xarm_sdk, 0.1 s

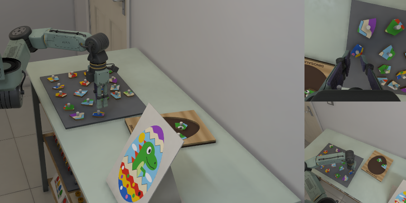R 584 61 897, 0 -1 -100, -17 99 -1, 28. Base. Camera 126 -1505 1766, 35 81 -47, 92 -39 2
arm.set_servo_cartesian([583.7, 60.6, 897.3, -179.5, 0.2, -170.3])
arm.set_gripper_position(201)
base.move(0.0, 0.0, 0.0)

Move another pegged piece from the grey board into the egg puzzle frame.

arm.set_servo_cartesian([578.4, 66.7, 888.7, -180.1, -0.2, -169.0])
